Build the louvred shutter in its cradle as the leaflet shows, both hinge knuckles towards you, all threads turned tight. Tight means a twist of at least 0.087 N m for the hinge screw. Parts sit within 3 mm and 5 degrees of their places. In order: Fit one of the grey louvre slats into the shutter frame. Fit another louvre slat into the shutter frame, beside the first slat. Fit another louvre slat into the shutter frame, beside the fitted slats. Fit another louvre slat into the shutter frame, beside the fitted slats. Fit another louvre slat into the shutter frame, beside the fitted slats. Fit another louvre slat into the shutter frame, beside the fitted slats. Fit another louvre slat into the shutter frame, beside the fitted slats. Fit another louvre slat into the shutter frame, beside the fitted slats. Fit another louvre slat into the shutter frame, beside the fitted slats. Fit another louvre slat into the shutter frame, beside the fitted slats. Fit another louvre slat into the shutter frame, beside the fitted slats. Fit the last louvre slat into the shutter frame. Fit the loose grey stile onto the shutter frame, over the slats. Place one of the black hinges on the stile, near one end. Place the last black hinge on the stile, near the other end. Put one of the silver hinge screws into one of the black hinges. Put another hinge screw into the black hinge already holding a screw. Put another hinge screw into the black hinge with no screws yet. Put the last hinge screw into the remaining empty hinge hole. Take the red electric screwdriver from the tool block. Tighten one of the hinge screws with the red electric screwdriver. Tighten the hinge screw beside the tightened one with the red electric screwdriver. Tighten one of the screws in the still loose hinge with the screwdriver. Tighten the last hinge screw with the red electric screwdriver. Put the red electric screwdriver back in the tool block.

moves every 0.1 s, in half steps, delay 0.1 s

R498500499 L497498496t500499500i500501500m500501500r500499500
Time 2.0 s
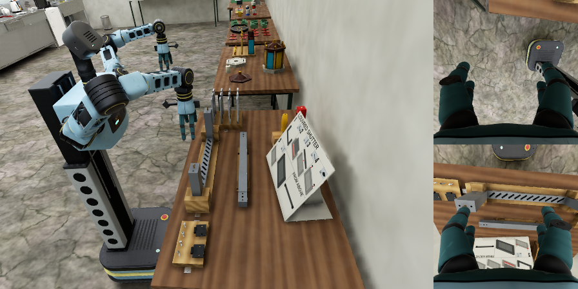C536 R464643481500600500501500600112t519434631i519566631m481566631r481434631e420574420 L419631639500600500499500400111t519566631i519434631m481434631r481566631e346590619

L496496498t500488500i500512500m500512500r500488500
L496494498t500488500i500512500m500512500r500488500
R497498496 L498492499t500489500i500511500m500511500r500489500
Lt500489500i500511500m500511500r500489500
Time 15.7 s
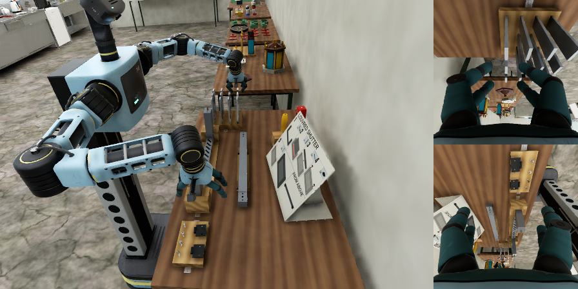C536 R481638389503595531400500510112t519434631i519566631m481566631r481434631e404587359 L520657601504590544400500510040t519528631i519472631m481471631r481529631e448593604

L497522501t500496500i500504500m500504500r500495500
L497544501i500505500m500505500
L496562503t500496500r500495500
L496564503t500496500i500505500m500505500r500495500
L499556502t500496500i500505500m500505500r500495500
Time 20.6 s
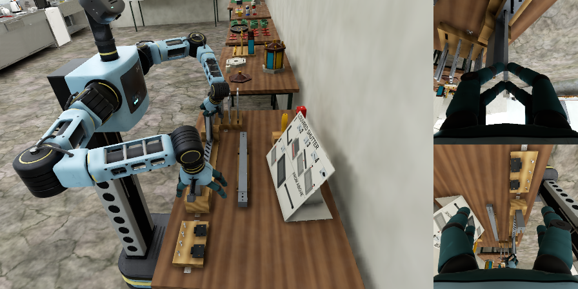C536 R481638389503595531400500510112t519434631i519566631m481566631r481434631e404587359 L480662547469576556412500452002t518509630i519491630m481494629r481505629e471588581

hold
hold
hold
L502510505498500499500
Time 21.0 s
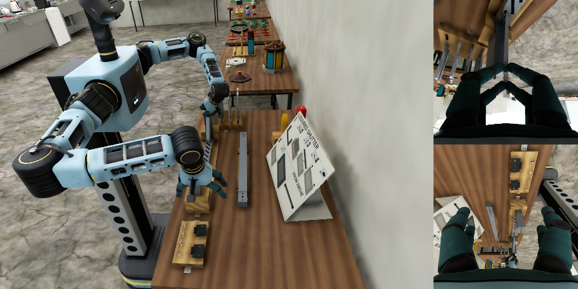C536 R481638389503595531400500510112t519434631i519566631m481566631r481434631e404587359 L481662547469576556412500452002t518509630i519491630m481494629r481505629e471589581

L505518507496500498500
L505522507
L502518505m500515492
L498514504
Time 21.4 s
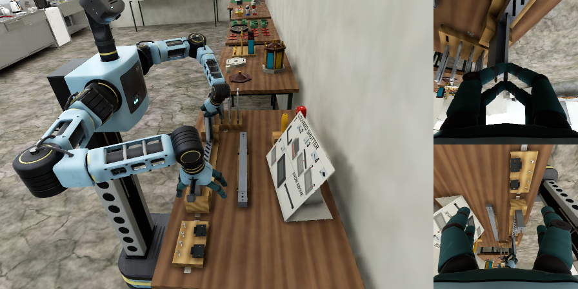C536 R481638389503595531400500510112t519434631i519566631m481566631r481434631e404587359 L482664547469577556412500452000t518506629i519495629m481494629r481505629e471589581

Lt500500502i500500502m500501502r500499502
hold
L497498501499500497500t500499502i500501502m500501502
Lt500499500i500502499m500502499r500498499
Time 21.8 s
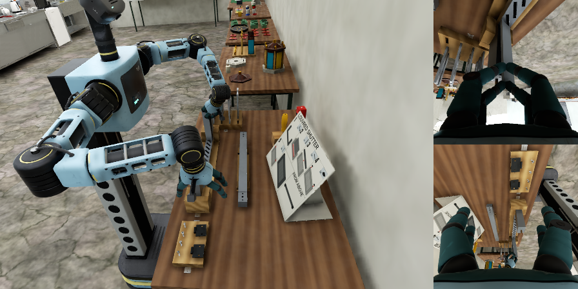C536 R482638389503595531400500510112t519434631i519566631m481566631r481434631e404587359 L482666548469577555412499452000t518507631i519493631m481494631r481506631e471590581

Lt500495498i500509496m500509496r500491496
L499500502t500496498i500507497m500507497r500493497
Li500506498
L499500502
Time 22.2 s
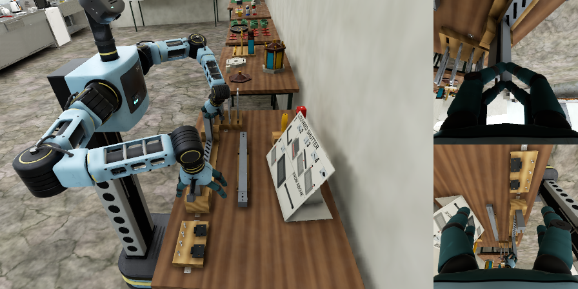C536 R481638389503595531400500510112t519434631i519566631m481566631r481434631e404587359 L482666548470578555412500452000t518507631i519494631m481494631r481506631e471590581

L495496496t500497499i500505498
L492492489
L490482484m500506498r500494498
L491470487t500497499
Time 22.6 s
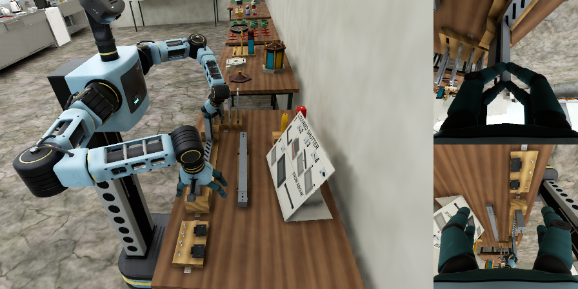C536 R481638389503595531400500510112t519434631i519566631m481566631r481434631e404587359 L481665546470578555412500452000t518507631i519494631m481494631r481506631e471590581

L495458493m500506497e502476501
Re503498499 L496450498m500505497r500495497e500460500
L497460501e501464498
L497476501t500498498e502476496
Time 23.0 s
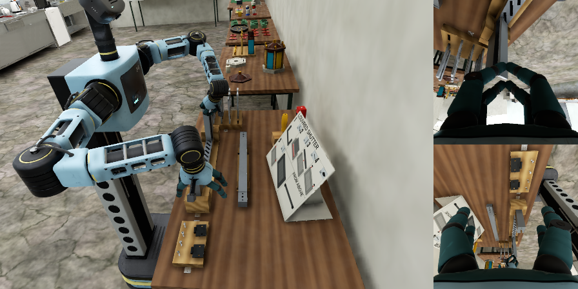C536 R481638389503595531400500510112t519434631i519566631m481566631r481434631e404587359 L480658545470578555412500452000t518507631i519494631m481493631r481506631e472586580

Li500504498
Lt500498499
Li500504498
hold
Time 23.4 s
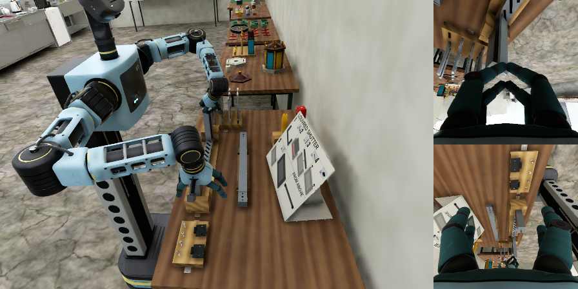C536 R481638389503595531400500510112t519434631i519566631m481566631r481434631e404586359 L480656545470578555412500452000t518507631i519494631m481493631r481506631e472583580

Lr500496498
Lm500504498
hold
L497498505498494499500t500499499i500503498m500503498r500497498
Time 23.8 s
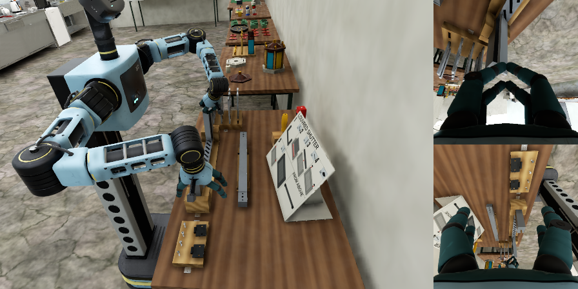C536 R481638389503595531400500510112t519434631i519566631m481566631r481434631e404586359 L480656545470578555412500452000t518507631i519494631m481493631r481506631e472583580

L495498515494482495500t500504500i500496500m500497500r500504500
L491498527489468490500t500511500i500488500m500488500r500513500
L489498532488460488500t500514500i500484500m500484500r500516500
L487496536488458488500t500510500m500487500
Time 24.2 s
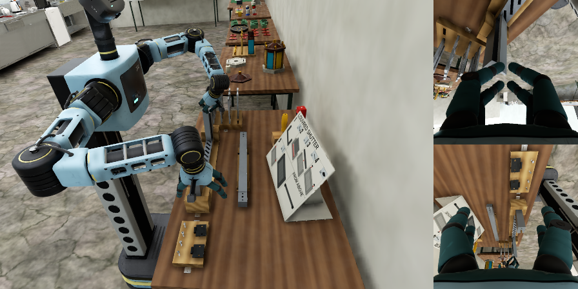C536 R481639389503595531400500510112t519434631i519566631m481566631r481434631e404586359 L480656547466581548419501442009t518514631i519488631m481487631r481513631e469583584

L488496534488458488500i500493500m500493500r500507500
L490496535488458488500m500498500r500502500
L491498533486458487500
L489502532487460489500
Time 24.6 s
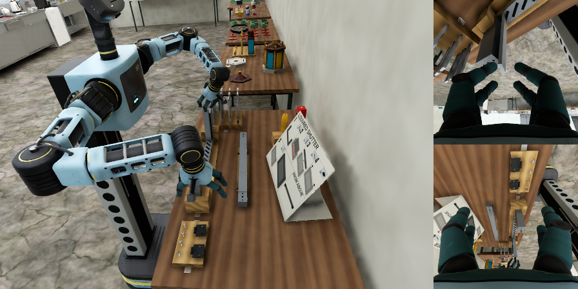C536 R481638389503595531400500510112t519434631i519566631m481566631r481434631e404586359 L478656553462587531438501421026t518521631i519479631m481478631r481522631e458583596

L490514526491470491500m500501500r500499500
L493520519495480496500t500499500
L496516509i500501500
L498508504m500501500
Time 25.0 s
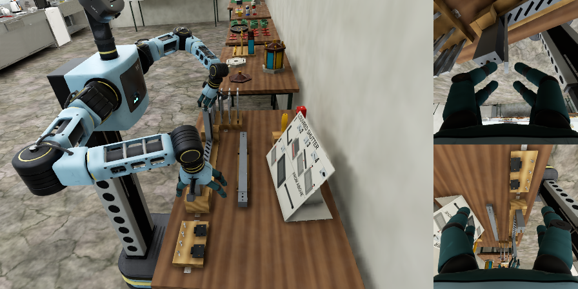C536 R481638389503595531400500510112t519434631i519566631m481566631r481434631e404586359 L477658556462590522450500413026t518521631i519479631m481479631r481521631e453585601

hold
L497500501
hold
L497506501t500496500i500504500m500504500r500496500
L496522498
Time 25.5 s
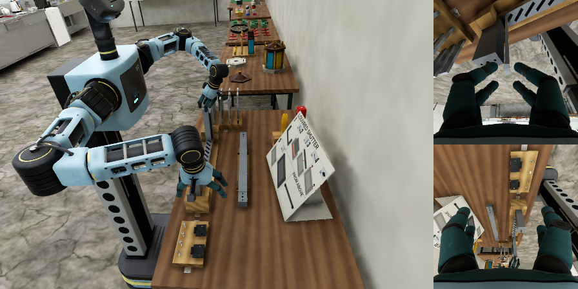C536 R481638389503595531400500510112t519434631i519566631m481566631r481434631e404586359 L477659556461590522451500413024t518521631i519480631m481479631r481521631e452585601

L496534498t500496500i500504500m500504500r500496500
L496536500t500496500i500504500m500504500r500496500
L497528501t500496500i500504500m500504500r500496500
L497518501t500496500i500504500m500504500r500496500
